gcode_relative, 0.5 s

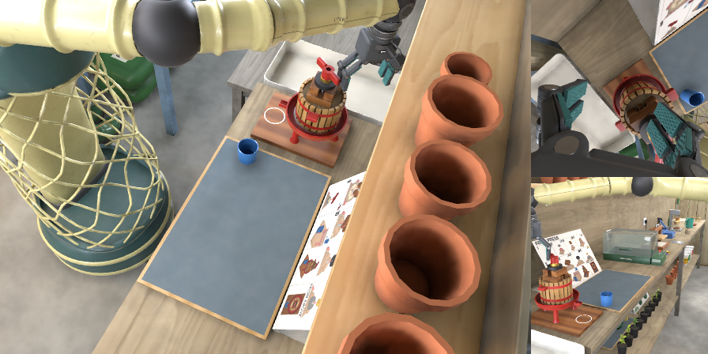R 821 342 246, -1 0 -100, -71 -71 1, 103. Base. Camera 962 -488 1010, -22 49 -84, 86 51 8

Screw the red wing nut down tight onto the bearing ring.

G91 G1 X-63.0 Y-13.6 Z0.5 A0.1 B0.2 C15.7 S102.6
